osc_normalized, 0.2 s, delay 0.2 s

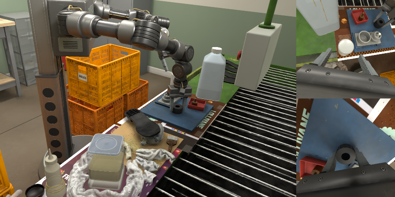R 579 -359 839, 0 0 -100, -99 -11 0, 53. L 602 -48 940, 30 -49 -82, -85 -52 0, 85. Base. Camera 292 -1412 1438, 11 88 -46, 99 -10 5

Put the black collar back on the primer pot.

[-0.039, 0.119, 0.210, -0.017, -0.070, 0.106, 0.21, 0.000, 0.000, 0.000, 0.000, 0.000, 0.000, -0.54, 0.000, 0.000, 0.000]
